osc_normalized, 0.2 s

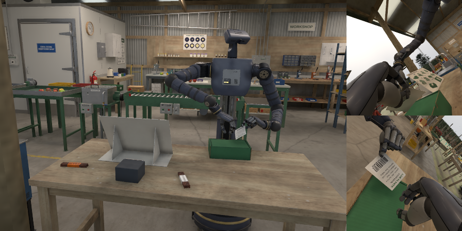R 461 -17 162, 0 7 -100, 7 100 7, 16, tips 15 31 124, 21 62 125, 4 62 125, -13 62 121, -28 64 109. L 344 90 171, 30 -83 -47, -16 44 -88, 0, tips 15 -40 122, 17 -53 123, 7 -44 70, -10 -40 62, -21 -39 56. Base. Camera 2013 -96 611, -96 -17 -23, -17 98 2

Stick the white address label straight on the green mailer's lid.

[0.112, 0.018, 0.056, -0.037, -0.007, -0.013, 0.67, 0.000, 0.000, 0.000, 0.000, 0.000, 0.000, 0.000, 0.000, 0.000, 0.000, 0.000, 0.000, 0.000, 0.000, 0.000, 0.018, -0.036, 0.004, 0.000, 0.000, 0.000, 1.00, 0.002, -0.008, -0.002, 0.000, 0.000, 0.000, 0.000, -0.001, -0.011, 0.000, 0.000, -0.009, 0.000, 0.000, 0.000, 0.000, 0.000, 0.000]
